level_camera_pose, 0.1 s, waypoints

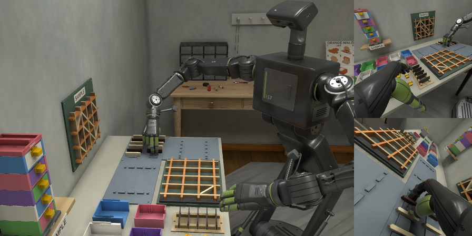R -114 710 1340, -1 100 -6, -7 -6 -100, 16, tips 15 31 125, 23 62 125, 6 62 125, -10 40 66, -21 39 60. L 180 585 767, -3 85 53, 97 16 -20, 96, tips 15 12 123, 21 -106 124, 4 -106 125, -13 -107 122, -28 -104 102. Base. Camera 731, -1 38 92, 100 2 0
R471678585499600494493494400016t500500500i500500500m500500500r500500500l500500500 L545646442497585553597516480096t500500500i500500500m500500500r500500500l500500500 B500500500

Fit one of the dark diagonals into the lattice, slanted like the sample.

R472678585499600494493494400015t500501500r501499499
